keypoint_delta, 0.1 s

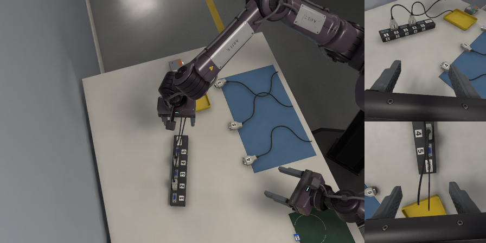R -81 1074 562, 0 100 0, -100 0 6, 75. L 200 1065 352, -72 50 48, 55 0 83, 76. Camera 1236, -6 88 46, 100 7 0

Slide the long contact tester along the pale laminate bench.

R500518501500501499500501499 L499519500501499500501499500
